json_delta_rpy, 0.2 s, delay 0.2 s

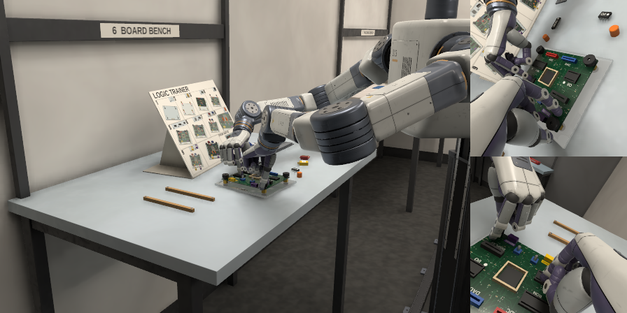R 523 -168 34, -7 37 -93, 54 80 28, 0, tips 21 44 80, 17 50 125, 6 43 75, -10 40 66, -22 39 60. L 462 -59 37, 0 1 -100, -36 93 1, 4, tips 0 -32 125, 30 -58 126, 7 -45 74, -10 -41 66, -22 -39 59. Base. Camera 573 1092 433, -3 -96 -27, -100 3 0

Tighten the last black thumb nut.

{"left": {"grip": 0.13, "thumb": {"thumb_x": 4.1, "thumb_y": -1.8, "thumb_z": -1.0}, "index": {"index_x": -2.5, "index_y": 1.9, "index_z": -0.9}}}
